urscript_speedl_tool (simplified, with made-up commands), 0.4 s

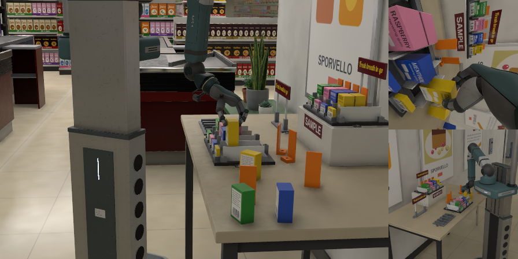R 131 372 1614, 8 73 -67, 99 -2 10, 32, tips 15 23 124, 22 69 126, 4 70 125. Base. Camera 1348, 0 24 97, 100 -1 0

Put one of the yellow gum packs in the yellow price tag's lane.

speedl(in_tool([0.062, -0.008, 0.066, 0.00, 0.00, 0.00]), a=5)
rq_move(210)
set_thumb([0.000, 0.000, 0.000])
set_index([-0.002, -0.001, -0.002])
set_middle([0.000, 0.000, 0.000])
set_base([0.000, 0.000, 0.000])
